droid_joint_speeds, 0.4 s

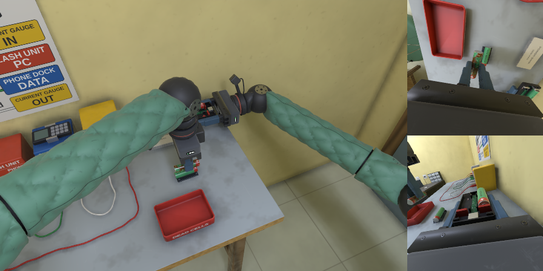R joints 68 -14 -62 44 138 -60 96, 832 487 66, -35 94 0, 94 35 -1, 58. L joints -30 110 31 117 104 -81 -34, 634 492 102, 0 0 -100, 94 35 0, 17. Torso joints 456. Camera 173 411 728, 66 5 -75, 4 -100 -4

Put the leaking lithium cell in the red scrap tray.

[0.00, 0.00, 0.00, -0.01, 0.00, -0.01, 0.00, 0.57, 0.32, -0.55, -0.11, 0.39, -0.28, -0.40, 0.14, 0.90, -0.003]
